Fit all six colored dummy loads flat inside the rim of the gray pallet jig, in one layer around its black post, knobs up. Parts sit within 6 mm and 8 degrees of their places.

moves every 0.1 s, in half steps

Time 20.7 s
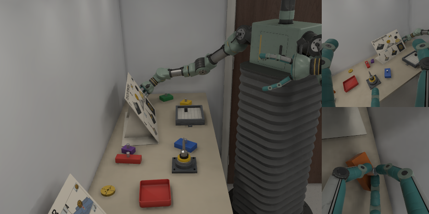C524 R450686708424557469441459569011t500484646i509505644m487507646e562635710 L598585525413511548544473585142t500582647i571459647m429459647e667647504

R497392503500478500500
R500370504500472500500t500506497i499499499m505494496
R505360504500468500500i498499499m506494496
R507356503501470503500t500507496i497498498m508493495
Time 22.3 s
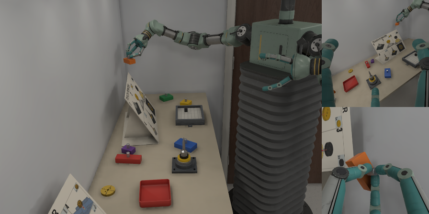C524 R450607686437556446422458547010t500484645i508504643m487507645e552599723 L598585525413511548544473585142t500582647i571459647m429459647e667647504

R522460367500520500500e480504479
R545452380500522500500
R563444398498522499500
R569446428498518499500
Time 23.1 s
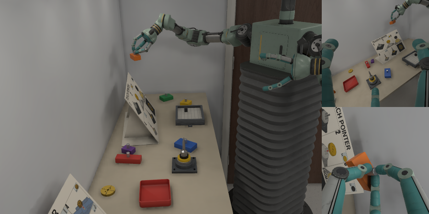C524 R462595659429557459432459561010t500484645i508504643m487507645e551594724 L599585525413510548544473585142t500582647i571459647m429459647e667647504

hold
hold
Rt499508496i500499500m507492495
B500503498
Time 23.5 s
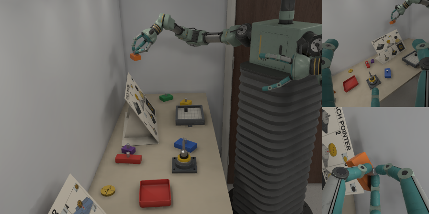C524 R462595659429557459432459561010t500484645i508504643m487507645e551594723 L598585525413511548544473585142t500582647i571459647m429459647e667647504

B500510491
B501521480
B501532469
B502542461
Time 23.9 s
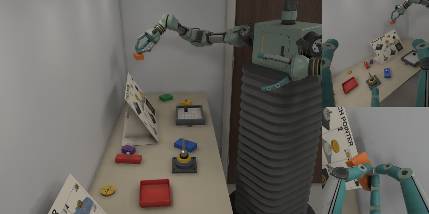C524 R468595663427557463435459565010t500484645i509504644m487507645e561594722 L597585522416511553549473583142t500582647i571459647m429459647e665647496

B502550454
B503557447
B504561442
B504564440
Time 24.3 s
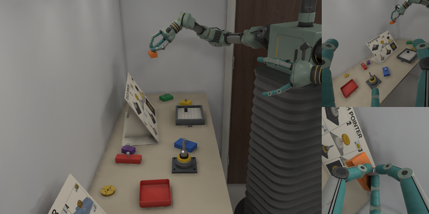C524 R489594668422557474446459573010t500484645i509504644m487507645e589594713 L594585509425510565561473574142t500582647i571459647m429459647e657647475

B504564440
B504562441
B504559445
B503553450
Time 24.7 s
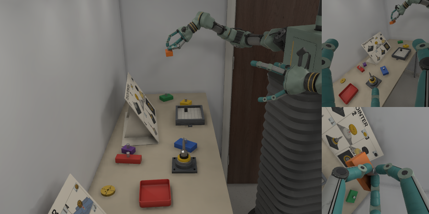C524 R512594672419557489460459582010t500484645i509504644m487507645e618595699 L588585497438510578573473562142t500582647i571459647m429459647e643647452

B502546457
B501537466
B501526475
B501515485
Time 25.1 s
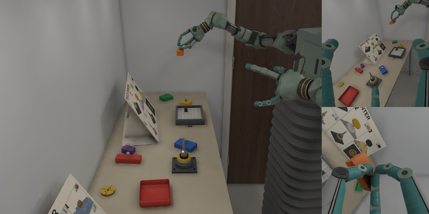C524 R526594671418557498469459585010t500484645i509504644m487507645e635594688 L583586489446510584580473554142t500582647i571459647m429459647e633647439

hold
hold
hold
hold
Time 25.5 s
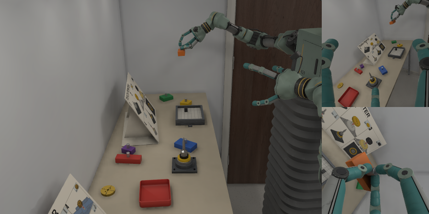C524 R527595673418557498470459586010t500484645i509504644m487507645e636594687 L582585491447511584580473553142t500582647i571459647m429459647e632647439

hold
hold
hold
hold
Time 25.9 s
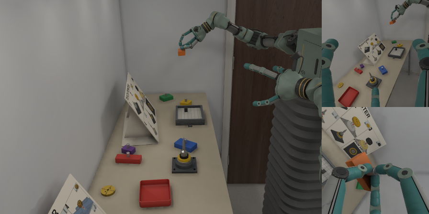C524 R527594673418557498470459586010t500484645i509504644m487507645e636594687 L582585490447510584580473554142t500582647i571459647m429459647e632647438

hold
hold
hold
hold
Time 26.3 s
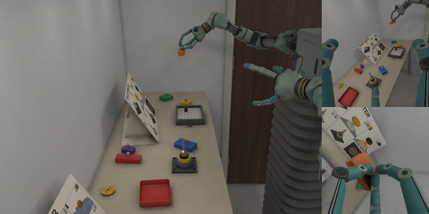C524 R527595673418557498470459586010t500484645i509504644m487507645e636594687 L582585490447511584580473554142t500582647i571459647m429459647e632647438

R497520497500494500500
R489546496500488500500
R483582495500482500500t499508496i500500501m507491495
R483606495499478502500
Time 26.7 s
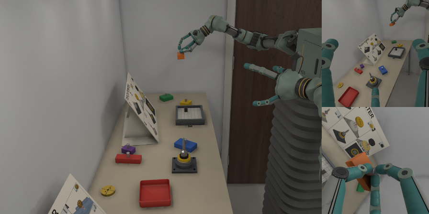C524 R526599672418557495466459585010t500484645i509504644m487507645e637597686 L582585490447510584580473553142t500582647i571459647m429459647e632647438

R490622494499480502500e511560489
R498628493501484503500e514568486
R505630487501490503500e515574482
R509630482e517576479
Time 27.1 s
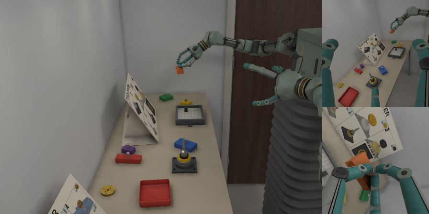C524 R523623671419556485456459580011t500484645i509505645m487507645e640608684 L582585490447511584580473553142t500582647i571459647m429459647e632647439

R511632478e515580473
R510632474500502500500e513584466
R508630469500506500500t499508497i499499499
R505628465500512500500
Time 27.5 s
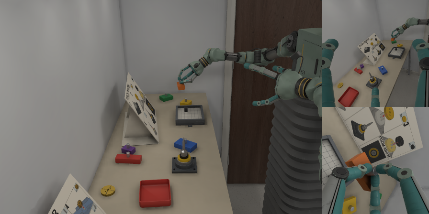C524 R524646667419556485457459580011t500484645i509505644m487507645e643621679 L582585490447511584580473554142t500582647i571459647m429459647e632647438

R504624461502516501500
R503618460502520501500
R500596466500520500500
R501574477500516500500
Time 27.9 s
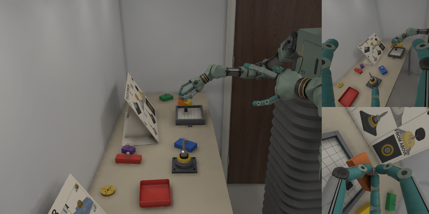C524 R524667661417556493465459584011t500484646i509504644m487506645e644638669 L582585490447511584580473554142t500582647i571459647m429459647e632647439

R501542487500510500500
hold
hold
hold
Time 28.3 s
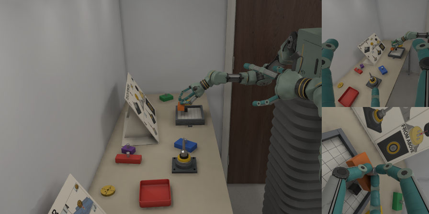C524 R524673660417556497469459586011t500484646i509504644m487506645e644642665 L582585490447510584580473553142t500582647i571459647m429459647e632647439

hold
R502500501502494505500
R500504504503488510500
R500506504503488510500
